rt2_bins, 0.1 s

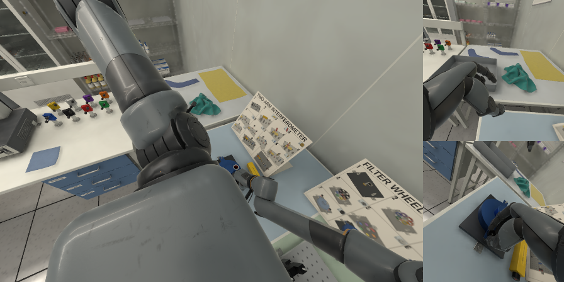R 306 252 58, -1 0 -100, -9 100 0, 12, tips 17 32 123, 25 61 124, 6 61 124, -13 40 63. L 217 648 224, 61 22 -76, 34 -94 -1, 37, tips 17 -9 124, 27 -83 125, 6 -44 75, -13 -40 66. Base. Head 66 53. Camera 81 70 759, 25 55 -80, 91 -41 0

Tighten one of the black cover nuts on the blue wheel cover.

0 129 128 128 128 128 89 255 128 129 127 128 128 128 128 128 128 128 128 128 128 128 128 128 128 128 155 128 128 128 128 128 128 128 128 128 128 128 128 128 128 128 128 128
